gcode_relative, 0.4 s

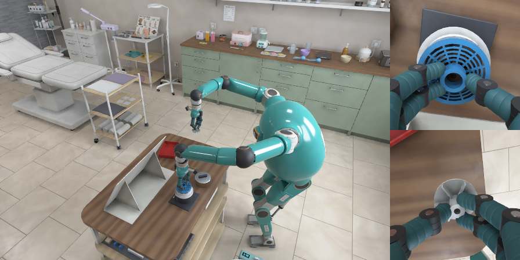R 552 -86 977, 1 0 -100, -49 -87 0, 4, tips 0 -12 145, 12 10 146, -12 8 146. L 580 369 916, -1 0 -100, 27 96 0, 19, tips 0 19 145, 12 -18 147, -12 -16 146. Base. Camera 427 1295 1929, 8 -81 -58, -100 -9 -1

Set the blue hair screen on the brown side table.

T1 G91 G1 X0.0 Y0.0 Z0.0 A0.0 B0.0 C0.0 S0.0
T2 G91 G1 X-4.7 Y-34.0 Z31.5 A0.0 B0.0 C0.0 S3.6
